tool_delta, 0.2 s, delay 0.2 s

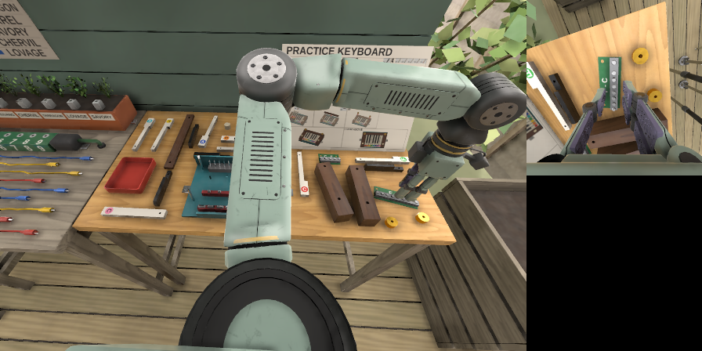R 367 438 306, 0 100 0, -32 0 -95, 28. Base. Camera 496, 0 78 62, 100 0 0

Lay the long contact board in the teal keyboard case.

R499499527500500501500
